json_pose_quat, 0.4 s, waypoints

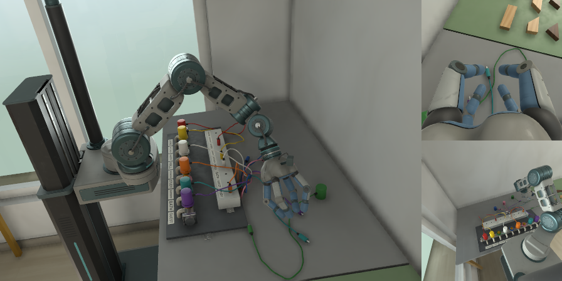R 564 -347 84, 17 -64 -75, -81 34 -47, 46, tips 0 -33 157, 33 0 157, 0 33 157, -32 0 157. Base. Camera 291 -1046 782, 7 85 -52, 98 -14 -10
{"arm": {"position": [0.564, -0.347, 0.084], "rotation": [0.091, 0.462, -0.814, 0.339], "gripper": 0.046, "thumb": [0.000, -0.033, 0.157], "index": [0.033, 0.000, 0.157], "middle": [0.000, 0.033, 0.157], "ring": [-0.032, 0.000, 0.157]}, "base": [0.000, 0.000, 0.000]}

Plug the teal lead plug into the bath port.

{"arm": {"position": [0.569, -0.349, 0.063], "rotation": [0.092, 0.472, -0.807, 0.343]}}
